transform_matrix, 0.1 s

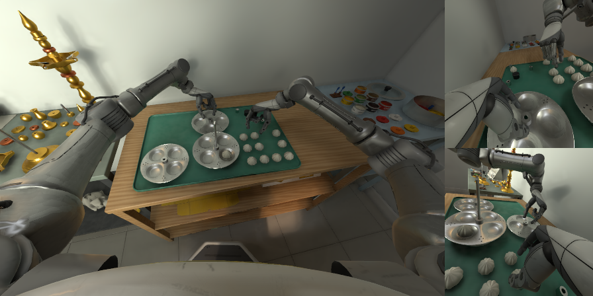R 622 -133 76, -27 17 -95, 54 84 0, 27, tips 14 21 134, 16 81 135, 7 47 80, -11 43 71. L 745 83 56, -36 -19 -91, -47 88 0, 24, tips 14 -23 135, 17 -78 136, 7 -47 80, -11 -43 71. Camera 133 1 536, 63 1 -78, 2 -100 0
right matrix: -0.800 0.537 -0.267 0.622 0.509 0.844 0.169 -0.133 0.316 -0.001 -0.949 0.076; gripper: 0.027; thumb: 0.014 0.021 0.134; index: 0.016 0.081 0.135; middle: 0.007 0.047 0.080; ring: -0.011 0.043 0.071
left matrix: -0.805 -0.473 -0.358 0.745 -0.432 0.881 -0.193 0.083 0.406 -0.001 -0.914 0.056; gripper: 0.024; thumb: 0.014 -0.023 0.135; index: 0.017 -0.078 0.136; middle: 0.007 -0.047 0.080; ring: -0.011 -0.043 0.071

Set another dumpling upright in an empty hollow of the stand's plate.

right matrix: -0.719 0.629 -0.295 0.638 0.581 0.778 0.241 -0.147 0.381 0.002 -0.925 0.062; index: 0.016 0.080 0.135
left matrix: -0.805 -0.473 -0.358 0.745 -0.432 0.881 -0.193 0.083 0.407 -0.001 -0.913 0.056; index: 0.016 -0.077 0.136; middle: 0.007 -0.047 0.081
